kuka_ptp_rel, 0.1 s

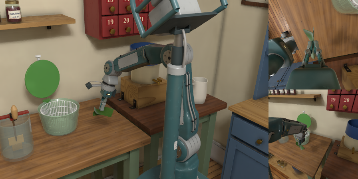R joints -12 4 114 18 56 106, 424 139 164, 8 28 -96, 97 -24 1, 2. Camera -650 763 786, 73 -56 -39, -60 -80 2

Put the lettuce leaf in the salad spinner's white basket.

PTP_REL {A1 -0.81, A2 1.57, A3 -4.28, A4 -0.59, A5 1.38, A6 4.93}
GRIP(0.0)
